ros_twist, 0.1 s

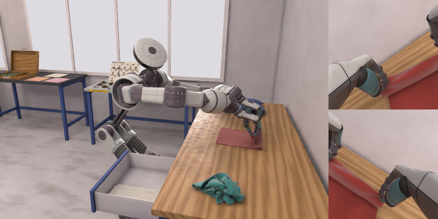R 902 -26 898, 23 1 -97, 97 8 23, 0, tips 20 46 153, 29 66 155, 5 65 154. L 889 212 898, 23 2 -97, -97 -7 -23, 0, tips 22 -53 151, 34 -65 153, 6 -68 153. Base. Camera 1018 -1728 1587, -38 87 -31, 92 40 0

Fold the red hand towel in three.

right_twist: {linear: {x: 0.085, y: 0.003, z: 0.049}, angular: {x: 0.00, y: -0.11, z: 0.00}}
right_gripper: {position: 0.000}
right_thumb: {thumb_x: 0.000, thumb_y: 0.000, thumb_z: 0.000}
right_index: {index_x: 0.000, index_y: 0.000, index_z: 0.000}
right_middle: {middle_x: 0.000, middle_y: 0.000, middle_z: 0.000}
left_twist: {linear: {x: 0.083, y: 0.009, z: 0.051}, angular: {x: 0.01, y: -0.10, z: 0.04}}
left_gripper: {position: 0.000}
left_thumb: {thumb_x: 0.000, thumb_y: 0.000, thumb_z: 0.000}
left_index: {index_x: 0.000, index_y: 0.000, index_z: 0.000}
left_middle: {middle_x: 0.000, middle_y: 0.000, middle_z: 0.000}
cmd_vel: {linear: {x: 0.000, y: 0.000}, angular: {z: 0.00}}
